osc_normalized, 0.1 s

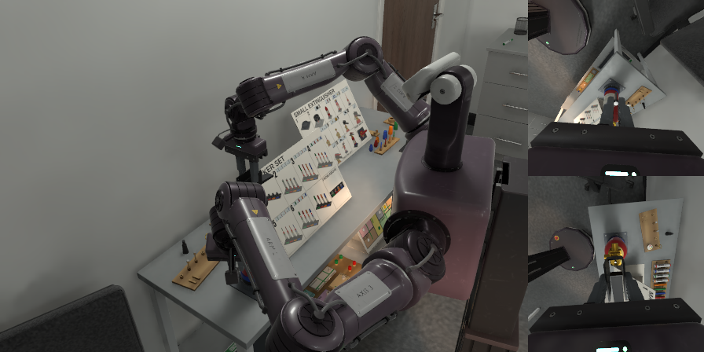R 541 -53 386, -1 -1 -100, 97 -25 0, 32. L 448 216 329, 18 -36 -92, 93 36 5, 8. Base. Camera 23 903 1084, 37 -75 -54, -91 -40 -7

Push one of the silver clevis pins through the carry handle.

[-0.002, 0.008, -0.002, 0.000, 0.000, 0.000, 1.00, -0.002, -0.002, 0.001, 0.000, 0.000, 0.000, 1.00, 0.000, 0.000, 0.000]
